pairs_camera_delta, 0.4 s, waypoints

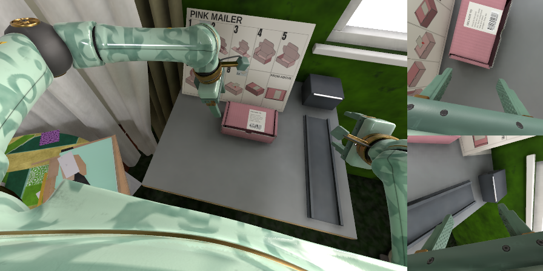R 393 -15 502, 19 -33 93, 14 -92 -35, 80. L 50 -106 560, 28 40 87, -19 91 -36, 80. Base. Camera 1377, 0 -50 -87

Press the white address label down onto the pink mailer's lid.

R: position x=+0 y=+0 z=+0 rotation rx=-0.1 ry=+0.1 rz=+0.0 | L: position x=-46 y=-16 z=-9 rotation rx=+0.4 ry=+3.5 rz=-2.4 | base forward=+0 left=+0 turn_left=+0.0
